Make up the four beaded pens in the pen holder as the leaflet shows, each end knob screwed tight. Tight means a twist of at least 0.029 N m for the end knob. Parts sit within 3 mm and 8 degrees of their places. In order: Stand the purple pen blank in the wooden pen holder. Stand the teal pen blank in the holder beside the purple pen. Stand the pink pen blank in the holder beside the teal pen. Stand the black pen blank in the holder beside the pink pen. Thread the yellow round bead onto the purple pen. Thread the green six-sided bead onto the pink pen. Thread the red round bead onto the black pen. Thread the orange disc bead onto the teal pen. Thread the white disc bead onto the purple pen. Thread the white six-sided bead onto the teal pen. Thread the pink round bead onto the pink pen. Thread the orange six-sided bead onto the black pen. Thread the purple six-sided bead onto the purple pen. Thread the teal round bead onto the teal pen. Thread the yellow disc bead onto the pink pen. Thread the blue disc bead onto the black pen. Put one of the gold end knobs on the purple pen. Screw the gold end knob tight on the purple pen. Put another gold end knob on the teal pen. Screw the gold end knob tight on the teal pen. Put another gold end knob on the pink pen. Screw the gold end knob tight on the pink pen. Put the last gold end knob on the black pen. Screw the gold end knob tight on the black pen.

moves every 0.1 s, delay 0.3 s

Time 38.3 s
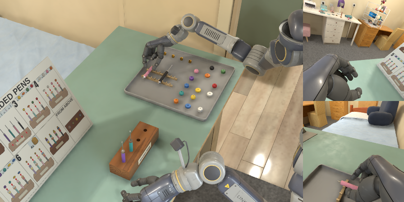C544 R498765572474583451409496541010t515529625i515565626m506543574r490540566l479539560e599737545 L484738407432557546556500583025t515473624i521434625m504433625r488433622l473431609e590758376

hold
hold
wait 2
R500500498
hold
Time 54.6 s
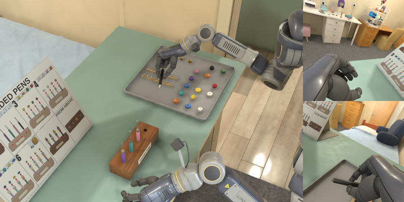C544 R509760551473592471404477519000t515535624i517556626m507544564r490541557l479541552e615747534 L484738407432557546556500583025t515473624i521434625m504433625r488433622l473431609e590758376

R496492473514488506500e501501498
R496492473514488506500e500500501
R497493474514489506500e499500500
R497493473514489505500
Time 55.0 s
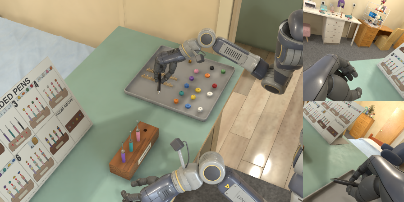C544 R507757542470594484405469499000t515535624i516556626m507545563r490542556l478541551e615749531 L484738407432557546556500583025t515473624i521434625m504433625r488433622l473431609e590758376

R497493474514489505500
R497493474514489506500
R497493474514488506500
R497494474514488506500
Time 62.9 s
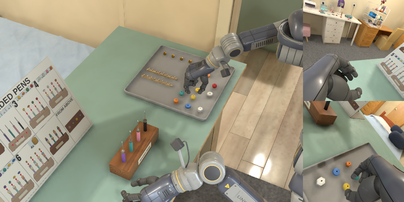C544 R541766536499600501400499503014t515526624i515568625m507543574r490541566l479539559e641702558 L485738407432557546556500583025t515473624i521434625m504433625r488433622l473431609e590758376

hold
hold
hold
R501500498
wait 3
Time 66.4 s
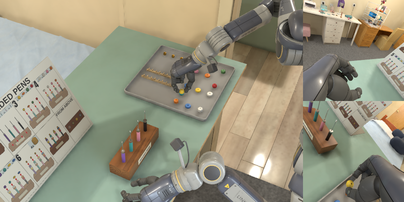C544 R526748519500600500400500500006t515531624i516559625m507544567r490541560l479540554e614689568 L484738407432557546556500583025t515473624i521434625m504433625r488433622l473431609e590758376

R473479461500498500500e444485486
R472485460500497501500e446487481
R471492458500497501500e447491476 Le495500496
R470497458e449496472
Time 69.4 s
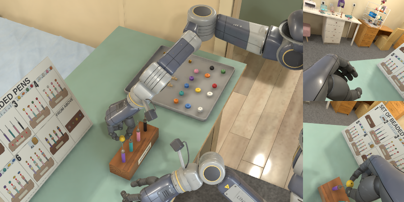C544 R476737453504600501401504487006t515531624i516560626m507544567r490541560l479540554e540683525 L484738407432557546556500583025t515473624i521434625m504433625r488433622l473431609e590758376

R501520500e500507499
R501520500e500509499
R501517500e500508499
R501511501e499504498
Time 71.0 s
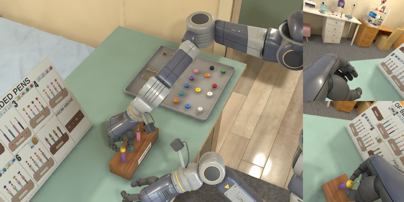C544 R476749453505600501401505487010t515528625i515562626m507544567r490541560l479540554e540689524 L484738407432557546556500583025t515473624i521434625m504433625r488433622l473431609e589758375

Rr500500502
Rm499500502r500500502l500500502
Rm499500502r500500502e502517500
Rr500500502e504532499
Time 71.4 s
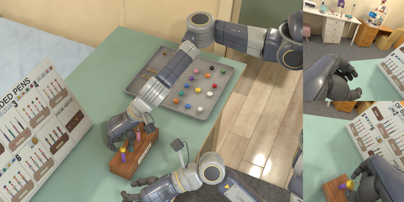C544 R476749453505600501401505487015t515526625i515568626m507545571r490541562l478540557e540689524 L484738407432557546556500583025t515473624i521434625m504433625r488433622l473431609e589758375

Rm500500502l501499501e505537496
R501501500e506536493
Rm500499501r500499501e506535489
Rm500499501e507534487
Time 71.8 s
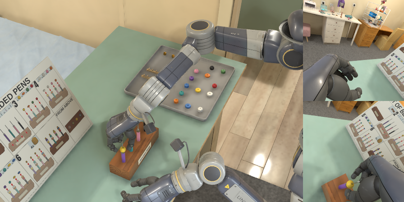C544 R476749453505600501401505487015t515526625i515568626m506544573r490541565l478540559e540696524 L484738407432557546556500583025t515473624i521434625m504433625r488433622l473431609e590758376

Re508532485
Re508530483
Re508528481
Re509526479
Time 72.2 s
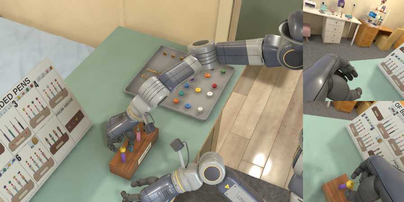C544 R476749453505600501401505487015t515526625i515568626m506543574r490540566l479539559e543712520 L484738407432557546556500583025t515473624i521434625m504433625r488433622l473431609e590758376

R501500500e509523478
Re509521477
Re509519476
Re509516475
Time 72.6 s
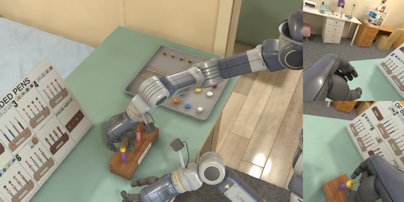C544 R476749453505600501401505487015t515526625i515568626m506543574r490540566l479539559e547725512 L484738407432557546556500583025t515473624i521434625m504433625r488433622l473431609e590758376

Re509514475
Re508512475
Re508510475
Re508508474
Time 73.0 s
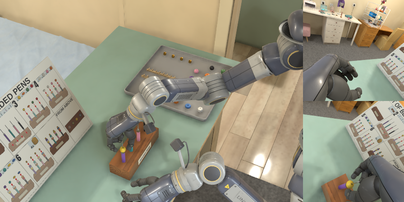C544 R476749453505600501401505487015t515526625i515568626m506543574r490540566l479539559e552734502 L484738407432557546556500583025t515473624i521434625m504433625r488433622l473431609e590758376

Re508506474
Re508504475
Re508503475
Re507502474
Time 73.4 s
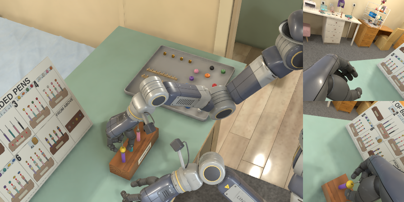C544 R476749453505600501401505487015t515526625i515568626m506543574r490540566l479539559e556739491 L484738407432557546556500583025t515473624i521434625m504433625r488433622l473431609e590758376

Re507500474
Re507498474
Re507496474
Re507495474
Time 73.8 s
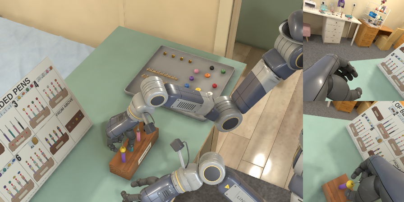C544 R476749453505600501401505487015t515526625i515568626m506543574r490540566l479539559e560741480 L484738407432557546556500583025t515473624i521434625m504433625r488433622l473431609e590758376

Re506493474
R501492501e501491480
R502481501e494489489
R503467503
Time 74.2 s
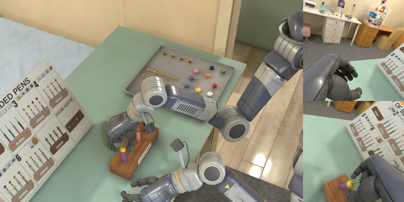C544 R476749453505600501401505487015t515526625i515568626m506543574r490540566l479539559e563740469 L484738407432557546556500583025t515473624i521434625m504433625r488433622l473431609e590758376

R505457506
R514463517500504500500
R526481532500509500500
R534494541500511500500
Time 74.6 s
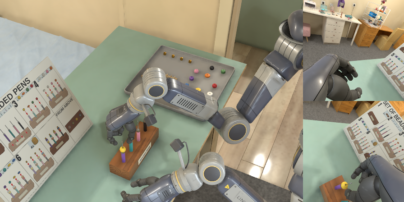C544 R477739453505600501401505487014t515526625i515568626m506543574r490540566l479539559e561735463 L484738407432557546556500583025t515473624i521434625m504433625r488433622l473431609e590758376

R536499544500511500500
R536501545501511500500e511513507
R535502545501511500500e511511504
R536502543500511500500
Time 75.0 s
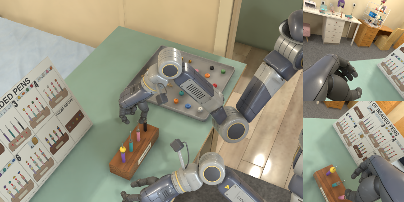C544 R488730467504600500400504499014t515526625i515568626m506543574r490540566l479539559e561736464 L484738407432557546556500583025t515473624i521434625m504433625r488433622l473431609e590758376

R536502543500511500500
R535505544501511500500
R535508544501511499500
R535511544500511499500
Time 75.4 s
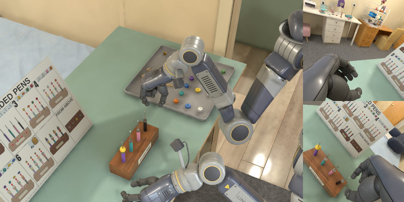C544 R503730485503600500401503516014t515526625i515568626m506543574r490540566l479539559e567742467 L484738407432557546556500583025t515473624i521434625m504433625r488433622l473431609e590758376

R535514543500511500500
R534517541501511500500
R534518540501511500500
R533519540500511500500
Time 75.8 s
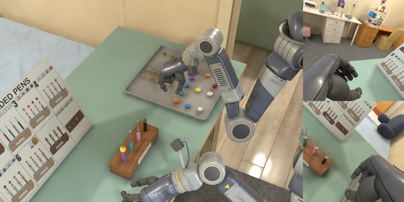C544 R518734504503600499405503532014t515526625i515568626m506543574r490540566l479539559e571747474 L484738407432557546556500583025t515473624i521434625m504433625r488433622l473431609e590758376

R533520541500511500500e523511511
R533520541501511500500e524510510
R533519540501511501500e525509511
R533519540501511501500e526508511
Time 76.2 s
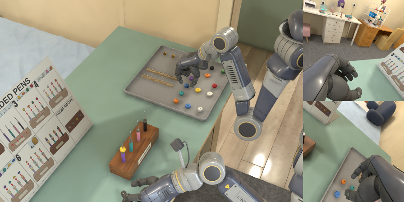C544 R532742522502600499412502547014t515526625i515568626m506543574r490540566l479539559e581754481 L485738407432557546556500583025t515473624i521434625m504433625r488433622l473431609e590758376

R534519540501511500500e526506511
R534520540500511500500e522504508
R533520540500511501500e516502504
R533520540501511501500
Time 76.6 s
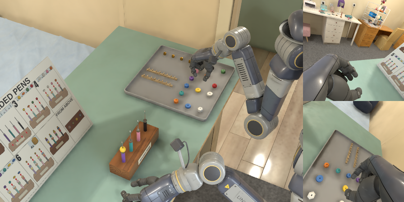C544 R545749537501600500420501560014t515526625i515568626m506543574r490540566l479539559e593758486 L484738407432557546556500583025t515473624i521434625m504433625r488433622l473431609e589758376

R533519539501511500500
R533519539501511500500
R532519539501511500500
R527516532501509500500
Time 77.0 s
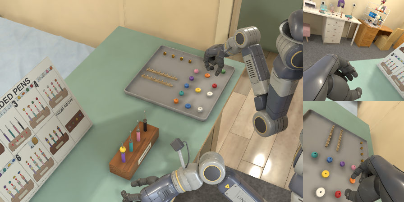C544 R561758557501600500432501574014t515526625i515568626m506543574r490540566l479539559e602759488 L485738407432557546556500583025t515473624i521434625m504433625r488433622l473431609e590758376

R520511523500507500500
R511506513
R504503504501501500500
hold
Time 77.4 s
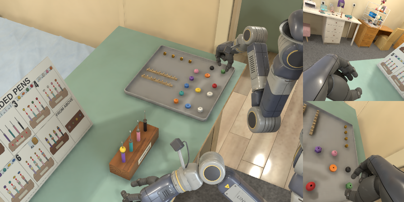C544 R574765572500600500444500583014t515526625i515568626m506543574r490540566l479539559e596758490 L484738407432557546556500583025t515473624i521434625m504433625r488433622l473431609e590758376

hold
R501500499
hold
hold
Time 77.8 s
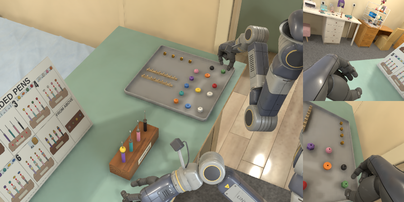C544 R575766575500600500445500584014t515526625i515568626m506543574r490540566l479539559e594758491 L484738407432557546556500583025t515473624i521434625m504433625r488433622l473431609e590758376

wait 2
R499508500500501500500
R497516501
R498518501500501500500
R499515500
R500509500
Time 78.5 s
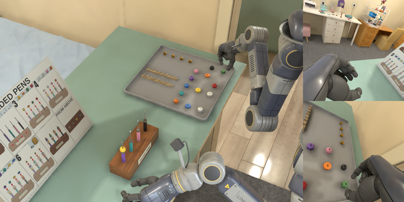C544 R575767575500600500446500584014t515526625i515568626m506543574r490540566l479539559e596758490 L484738407432557546556500583025t515473624i521434625m504433625r488433622l473431609e590758376

R501503499
hold
Rt500505500i501494500
Rt500506500i501493500
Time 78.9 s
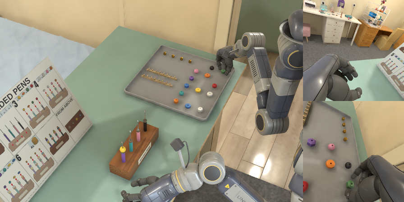C544 R574773575500600500447500585014t515526625i515568626m506543574r490540566l479539559e603759489 L485738407432557546556500583025t515473624i521434625m504433625r488433622l473431609e590758376

Rt500506500i501493500
Rt500505500i501493500
Rt500505500i501493500
Rt500504498i500494498m500500499
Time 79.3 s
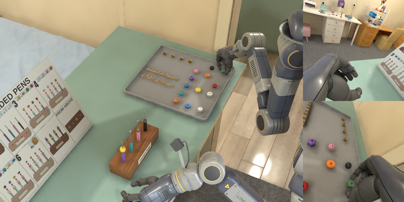C544 R574773575500600500447500585009t515530625i516564626m506543574r490540566l479539559e604759489 L484738407432557546556500583025t515473624i521434625m504433625r488433622l473431609e590758376

R501500500t500506498i500494497m500500497r500500497l500500498
R500491499
R498480496500499500500i501496498m500500497r500500497l500500497
R489476486500496500500m500500497r500500497
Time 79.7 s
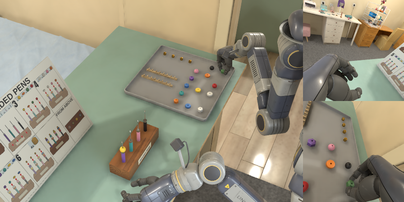C544 R574773575500600500447500585005t515532625i516560627m506543574r490540566l479539559e604759489 L484738407432557546556500583025t515473624i521434625m504433625r488433622l473431609e590758376

R480477474500492500500m500500497l501501498
R473480465500488500500
R469481461499487500500m500500498r500501499l500501498e500500495
R467482459499487500500e495499496
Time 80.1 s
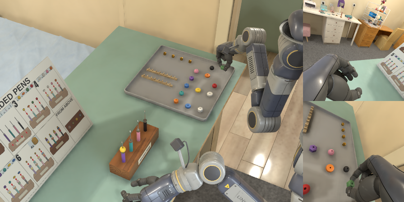C544 R573767574500600500446500584005t515532625i516560625m506543571r490540563l479539557e596758490 L485738407432557546556500583025t515473624i521434625m504433625r488433622l473431609e590758376

R466482459499487501500e490499496
R467483459500486500500e484498496
R467483459500486500500
R467482459499487500500
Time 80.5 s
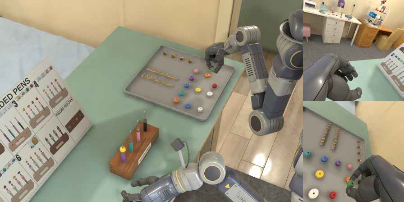C544 R558757557500600500430500572005t515532625i516560625m506544568r490541560l478540554e598758488 L485738407432557546556500583025t515473624i521434625m504433625r488433622l473431609e590758376

R467482460499487500500
R467482460499487501500
R467482460500487501500
R467482459500486500500
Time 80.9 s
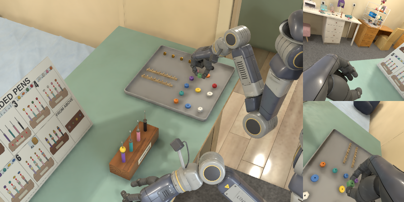C544 R543749539500600500417500556005t515532625i516560625m506544568r490541560l478540554e591757486 L484738407432557546556500583025t515473624i521434625m504433625r488433622l473431609e589758375

R467482459499486500500
R467483460499487500500e472484484
R467484460500487500500
R466486459500487501500
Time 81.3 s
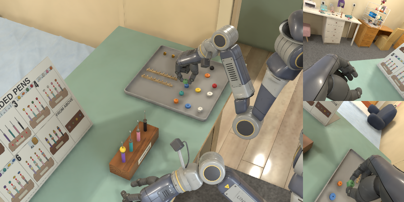C544 R528740522500600500408500538005t515532625i516560625m506544568r490541560l478540554e580753482 L484738407432557546556500583025t515473624i521434625m504433625r488433622l473431609e589758375

R466489459500487501500t501505498r500501499
R466494458500486500500
R466498458499486500500
R466500458499487501500
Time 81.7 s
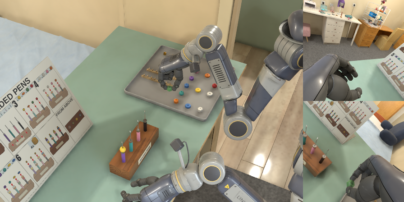C544 R513733504500600500402500519005t515532625i516560625m506544568r490541560l478540554e569747476 L484738407432557546556500583025t515473624i521434625m504433625r488433622l473431609e590758376

R467501460499488501500
R474502468500490501500
R483502478500493501500
R492502489499496501500e498495494
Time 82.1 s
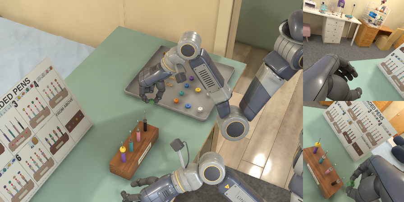C544 R499731488501600500400501501005t515532624i516560625m506544568r490542559l478540554e564742471 L484738407432557546556500583025t515473624i521434625m504433625r488433622l473431609e590758376

hold
hold
hold
hold
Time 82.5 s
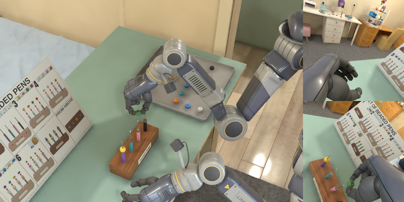C544 R489731475501600501401501488005t515532624i516560625m506544568r490542559l478540554e562738468 L484738407432557546556500583025t515473624i521434625m504433625r488433622l473431609e590758376

hold
R501500501
R501500502
hold
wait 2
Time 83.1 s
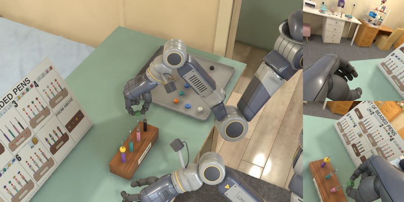C544 R488732475500600500401500487005t515532624i516560625m506544568r490542559l478540554e562738468 L484738407432557546556500583025t515473624i521434625m504433625r488433622l473431609e590758376

R501508500
R501515499501500501500
R501515498
R501512499
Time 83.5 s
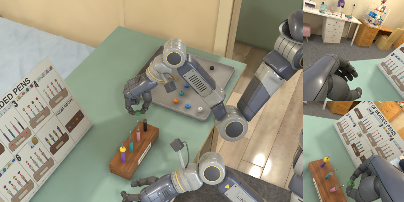C544 R488731475500600500401500487005t515532624i516560625m506544568r490542559l478540554e562738468 L484738407432557546556500583025t515473624i521434625m504433625r488433622l473431609e590758376

R501513500t502505499i500495499
R501515500
R501518500
R501520500
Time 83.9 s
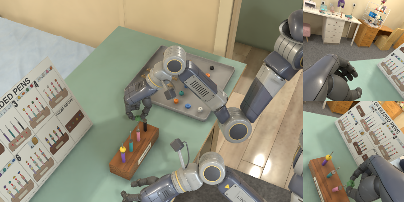C544 R488738475499600501401500487005t515532624i516560625m506544568r490542559l478540554e566742469 L484738407432557546556500583025t515473624i521434625m504433625r488433622l473431609e590758376

R501520500
R501518500
R501511500
hold
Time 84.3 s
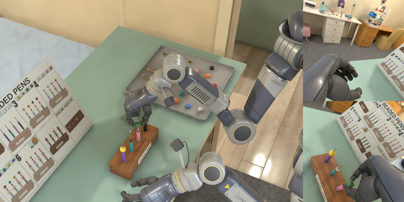C544 R488746475500600501401500487005t517532624i515561626m506544568r490542559l478540554e570745470 L484738407432557546556500583025t515473624i521434625m504433625r488433622l473431609e590758376

Rt499505499
hold
Rt499504499i500496499
Rt500501500i500499500
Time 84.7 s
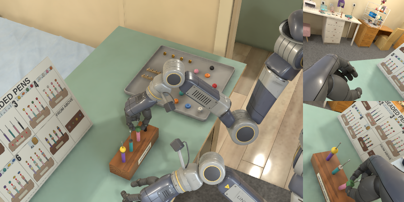C544 R488749475499600501401500487005t517532624i515561626m506544568r490542559l478540554e573747471 L484738407432557546556500583025t515473624i521434625m504433625r488433622l473431609e590758376

Rt501499500i500501500
Rt501498500i500502500
Rt501496500i500503500
Rt500495500i499504500
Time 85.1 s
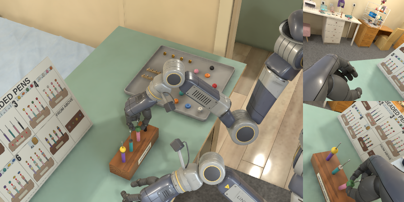C544 R488749475499600501401499487005t516532624i515561626m506544568r490542559l478540554e573747471 L484738407432557546556500583025t515473624i521434625m504433625r488433622l473431609e590758376

Ri499505500m500500502r500500502l500500502
R502501501t499498500m500499503r500500503
Rm500499504r500501503
Rm500499503r500500502l500500502
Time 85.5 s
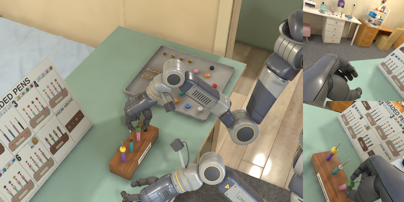C544 R488749475499600501401500487011t516528624i515565626m506544568r490542559l478540554e573747471 L484738407432557546556500583025t515473624i521434625m504433625r488433622l473431609e590758376

R501499500m500500502r500500502
R501489500m500501502l500500502
R501476501r500500502
R503462503m500501502r500499501
